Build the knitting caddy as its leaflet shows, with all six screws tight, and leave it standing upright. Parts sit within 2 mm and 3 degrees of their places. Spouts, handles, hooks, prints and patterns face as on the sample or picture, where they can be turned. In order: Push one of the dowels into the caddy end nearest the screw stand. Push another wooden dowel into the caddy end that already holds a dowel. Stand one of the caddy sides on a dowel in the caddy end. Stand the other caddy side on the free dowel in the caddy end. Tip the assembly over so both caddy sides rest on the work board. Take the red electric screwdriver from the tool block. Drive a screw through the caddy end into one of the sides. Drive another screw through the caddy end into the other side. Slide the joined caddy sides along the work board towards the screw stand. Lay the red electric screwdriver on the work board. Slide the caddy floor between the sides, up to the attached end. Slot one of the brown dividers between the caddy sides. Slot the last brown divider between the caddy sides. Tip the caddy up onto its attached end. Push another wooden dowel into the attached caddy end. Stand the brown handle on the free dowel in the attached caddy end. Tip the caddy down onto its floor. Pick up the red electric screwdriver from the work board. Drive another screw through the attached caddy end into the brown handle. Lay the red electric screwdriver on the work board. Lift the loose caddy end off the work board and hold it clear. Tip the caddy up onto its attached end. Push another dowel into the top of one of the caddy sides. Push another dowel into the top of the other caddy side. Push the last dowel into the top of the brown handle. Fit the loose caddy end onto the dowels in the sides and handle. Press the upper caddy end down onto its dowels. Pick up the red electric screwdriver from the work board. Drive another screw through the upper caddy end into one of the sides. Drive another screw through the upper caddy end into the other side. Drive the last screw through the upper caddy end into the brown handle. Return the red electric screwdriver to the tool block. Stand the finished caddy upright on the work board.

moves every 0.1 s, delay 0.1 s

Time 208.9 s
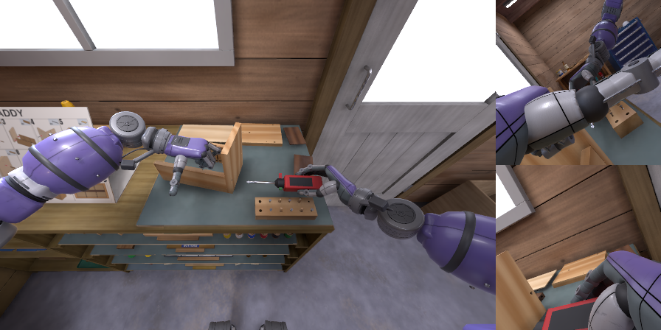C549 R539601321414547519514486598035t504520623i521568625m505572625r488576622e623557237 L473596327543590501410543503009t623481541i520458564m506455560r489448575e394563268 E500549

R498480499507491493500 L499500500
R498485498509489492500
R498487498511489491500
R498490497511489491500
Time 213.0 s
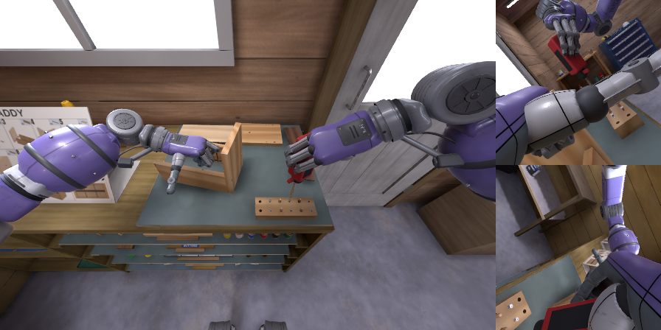C549 R532571310477589539406491466035t504519623i521568625m505572625r488575622e614561259 L473596327543590500410543503009t623481541i520458564m506455560r489448575e394563268 E500549

R503508500502499500500
R503507500
R502504500
hold
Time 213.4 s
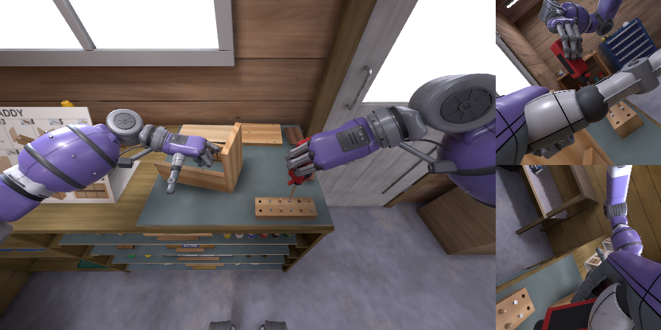C549 R533575310477589540407492465035t504519623i521568625m505572625r488575622e615561257 L473596327543590500410543503009t623481541i520458564m506455560r489448575e394563268 E500549

hold
hold
R499499499
hold
hold
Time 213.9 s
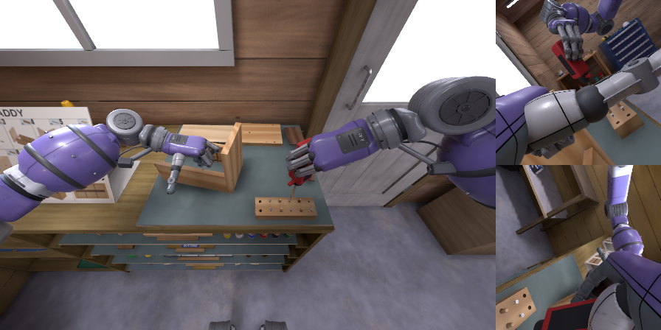C549 R533575310477589540407492465035t504519623i521568625m505572625r488575622e615561257 L473596327543590500410543503009t623481541i520458564m506455560r489448575e394563268 E500549

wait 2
R500501500
R500503499
R500504499
R501504500
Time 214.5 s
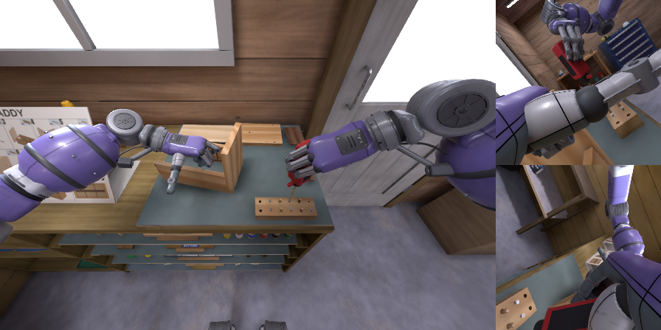C549 R533576310477589540407492465035t504519623i521568625m505572625r488575622e615562256 L473596327543590500410543503009t623481541i520458564m506455560r489448575e394563268 E500549

R501504500
R500504500
hold
R500499500
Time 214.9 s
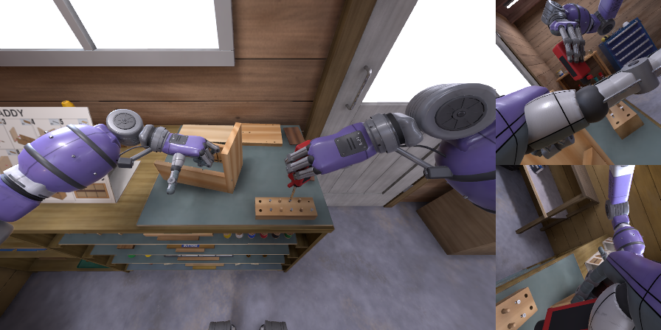C549 R533576310477588541407491465035t503520623i521568625m505572625r488576622e615562256 L473596327543590500410543503009t623481541i520458564m506455560r489448575e394563268 E500549

R500493500
R500484501
R500480500e500491508
R500479500
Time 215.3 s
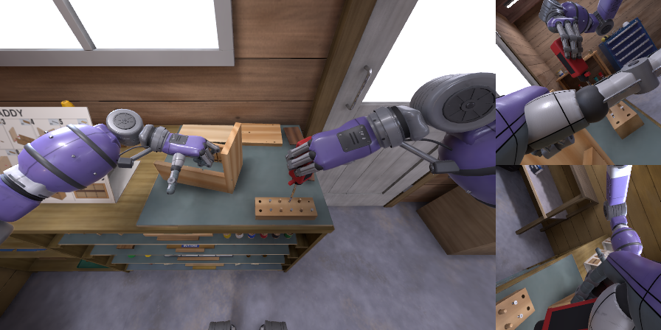C549 R533571310477589540407492465035t503520623i521568625m505572625r488576622e615560258 L473596327543590500410543503009t623481541i520458564m506455560r489448575e394563268 E500549

R500482500
R500486500
R500490500t508537488
R500495499
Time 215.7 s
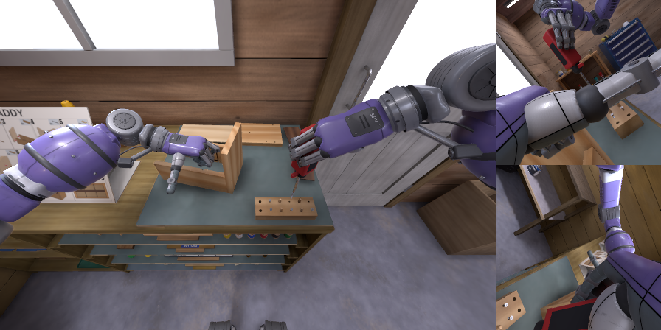C549 R533565310477589540407492465035t503520623i521568625m505572625r488576622e615558261 L473596327543590500410543503009t623481541i520458564m506455560r489448575e394563268 E500549

hold
hold
hold
R502499501499502501500 L498496499499498501500
R504497501498504502500 L495491499499495502500
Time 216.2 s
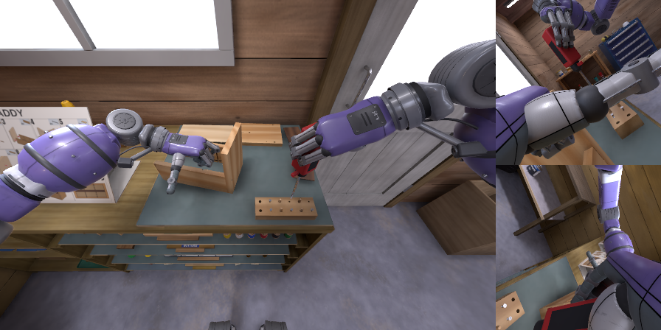C549 R533565310477589540407491465035t504519623i521568625m505572625r488575622e615558261 L473596327543591500410543503009t623481541i520458564m506455560r489448575e393563267 E500549

R506496502495508504500 L490484498498491503500
R508495503493511505500 L486478497497488505500
R511494503492513506500 L483474497497486506500
R512493504491515507500 L482471496497485506500
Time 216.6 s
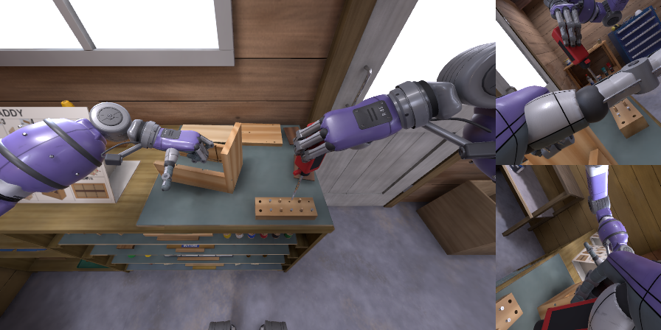C549 R536563311476590536404484478035t504519623i521568625m505572625r488575622e618556256 L468589326537593503408537488009t623481541i520458564m506455560r489448575e387556262 E500549

R511493504491515507500 L483471496496485506500
R511493504491514507500 L482471496496485506500
R511494503491514507500 L482472497496485506500
R512494503491514506500 L482471497496484507500
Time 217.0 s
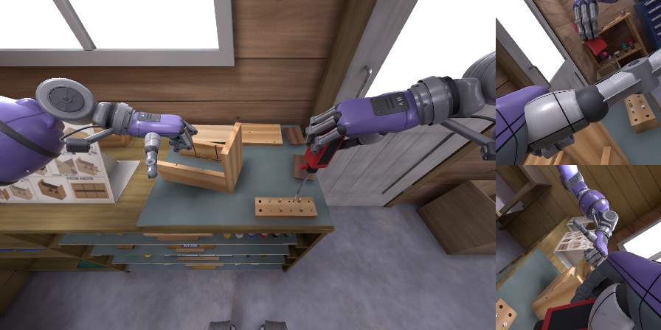C549 R541561312474592528404472503035t504519623i521568625m505572625r488575622e621552250 L460576325527596505410527465009t623481541i520458564m506455560r489448575e382546256 E500549

R512493503491514506500 L483471497496485507500
R512493504491515507500 L482472497496485506500
R512494504491515507500 L482471497496484506500
R511494504492514506500 L482472497496485507500
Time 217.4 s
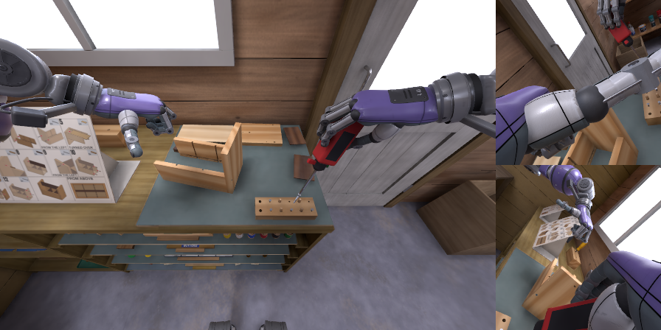C549 R545558314470593522410465527035t504519623i521568625m505572625r488575622e624547243 L452564323516599505419516444009t623481541i520458564m506455560r489448575e379539253 E500549

R511494504491514506500e506478484 L482471497496484507500e497484498
R512493504491514507500e506474483 L482472497496484506500
R512493504491515507500 L483473497497485506500
R511494503491514507500 L485476497497488506500
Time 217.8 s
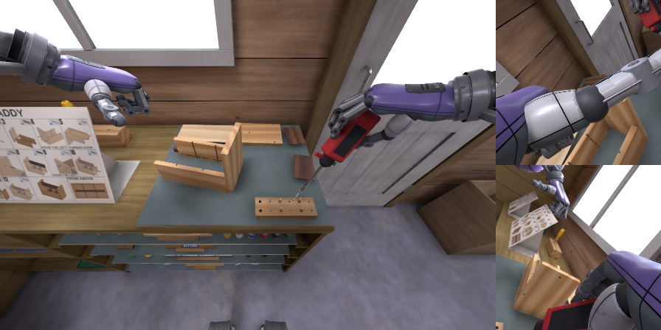C549 R550556315465592516422462550035t504519623i521568625m505572625r488575622e626537237 L443552322506600502433505426009t623481541i520458564m506455560r489448575e379534253 E500549

R511494503491514507500 L489482498497491505500
R512494504491515506500 L493488499498494503500
R512494503491515506500
R512494503491514507500 L499498500500499501500
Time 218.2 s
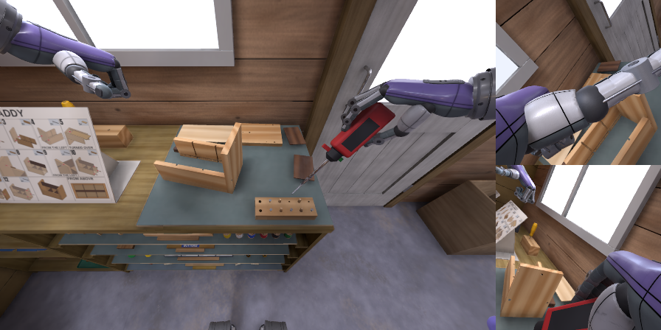C549 R555554317459591511439464571035t504519623i521568625m505572625r488575622e626522230 L439545321501600499442499418009t623481541i520458564m506455560r489448575e380532254 E500549

R512494503492514507500
R512494504491514506500 L500500500500500500500
R512494503491514506500
R512494503491514506500
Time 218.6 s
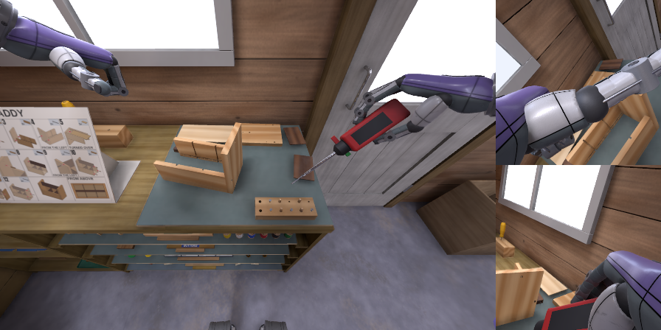C549 R560551318452588509459469586035t504519623i521568625m505572625r488575622e625513226 L439545321500600499443499418009t623481541i520458564m506455560r489448575e380532255 E500549

R512494503491515507500
R511494503491514507500
R511494503491514506500
R512494503491514506500
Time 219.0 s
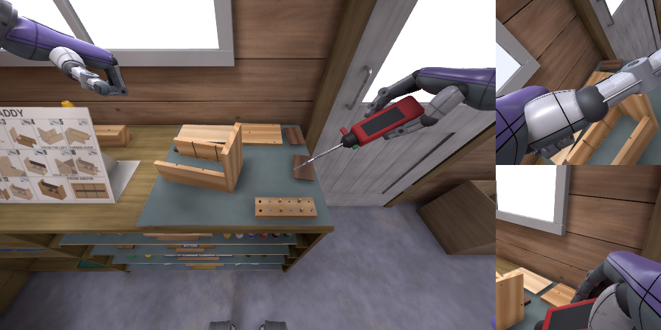C549 R565549319445583508482479596035t504519623i521568625m505572625r488575622e622505223 L439545321500600499443499418009t623481541i520458564m506455560r489448575e380532255 E500549

R512494503492514506500
R512494502492514506500
R511495502491514506500e492485496
R510495502492513506500e494490498
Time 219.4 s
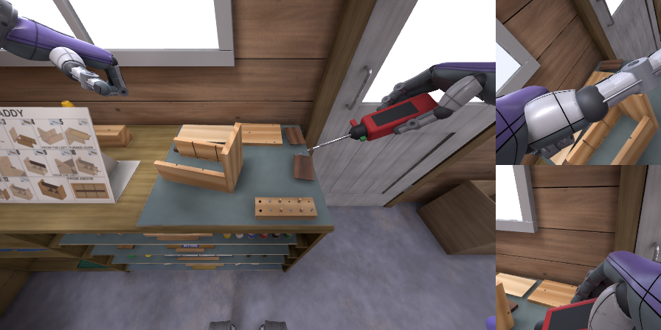C549 R570546321440579510504491600035t504519623i521568625m505572625r488575622e619497221 L439545321500600499443499418009t623481541i520458564m506455560r489448575e380532255 E500549

R507496502494509505500e497494497
R505497501496506503500e498496499
hold
R501498500
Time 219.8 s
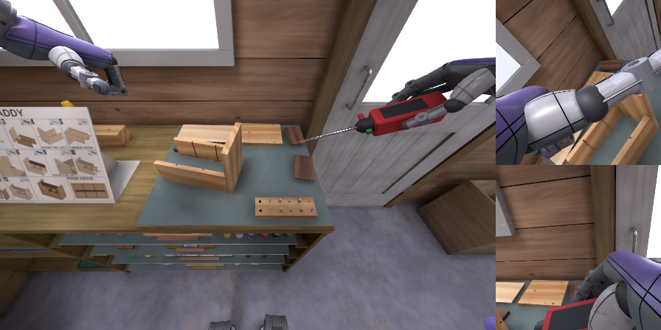C549 R572545321436576511517500599035t504519623i521568625m505572625r488575622e618495221 L439545321500600499443499418009t623481541i520458564m506455560r489448575e380532255 E500549

R500499500
hold
hold
B501504495
B502511486
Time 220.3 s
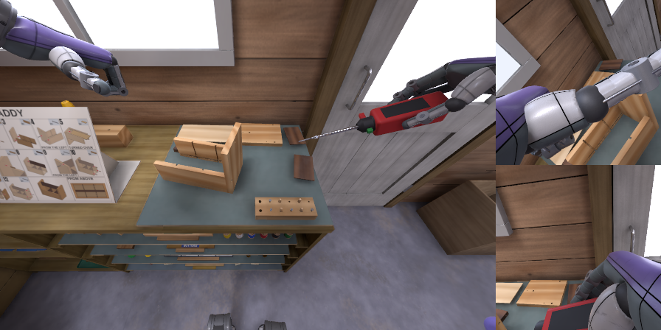C549 R572545321436576511517500599035t504519623i521568625m505572625r488575622e617495221 L439545321500600499443499418009t623481541i520458564m506455560r489448575e379532255 E500549

B503520476
B504526469
B505530464
Rt509538488i500482494 B506531463
